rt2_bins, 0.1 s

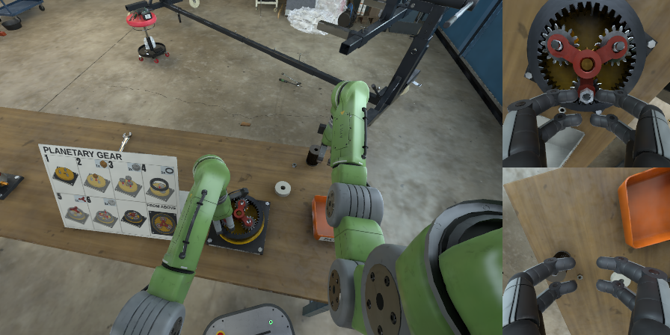R 550 -396 131, 0 0 -100, -82 57 0, 27, tips 19 -21 131, 18 21 131, -18 22 131, -18 -21 130. L 422 4 73, 0 0 -100, -99 -11 0, 22, tips 19 19 130, 18 -19 130, -18 -13 127, -18 13 127. Base. Head -13 53. Camera 106 -19 749, 59 -14 -80, -23 -97 0

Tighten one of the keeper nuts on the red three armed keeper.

0 128 128 128 128 128 128 201 128 128 128 128 128 128 128 128 128 128 128 128 128 128 128 128 128 128 213 128 128 128 128 127 128 128 127 128 128 129 128 128 128 128 128 128
